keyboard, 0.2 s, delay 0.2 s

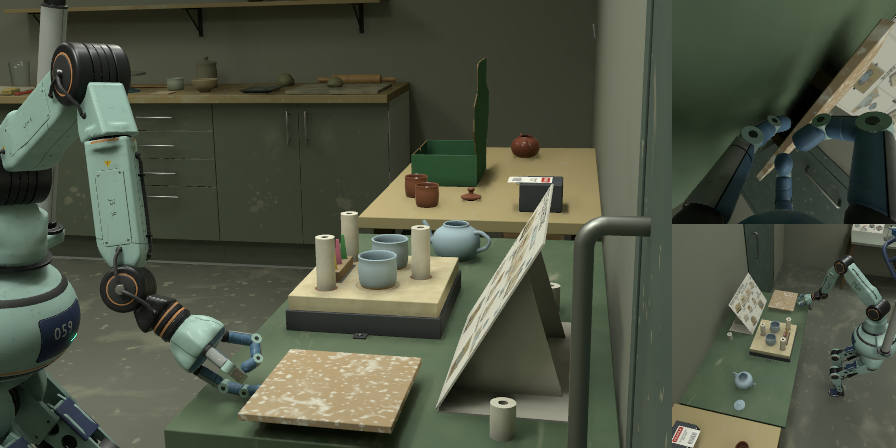R -141 580 1330, 78 60 -21, 58 -80 -14, 10, tips 0 0 147, 16 9 108, -17 9 108. Base. Camera 1362, -1 24 97, 100 3 0

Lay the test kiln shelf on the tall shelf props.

> d16 s5
